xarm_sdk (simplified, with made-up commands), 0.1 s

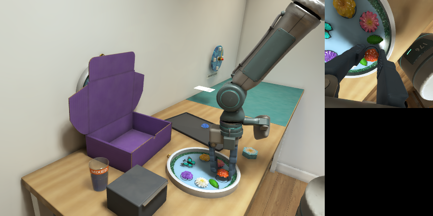R 370 94 858, -12 -4 -99, -93 -34 12, 34. Base. Camera 162 686 1292, 60 -71 -37, -75 -66 5
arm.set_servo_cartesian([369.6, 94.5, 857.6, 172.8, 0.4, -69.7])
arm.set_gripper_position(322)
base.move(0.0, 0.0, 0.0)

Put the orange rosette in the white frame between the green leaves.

arm.set_servo_cartesian([368.9, 93.9, 847.5, 172.9, 0.3, -69.8])
arm.set_gripper_position(296)
base.move(0.1, -0.1, 0.0)
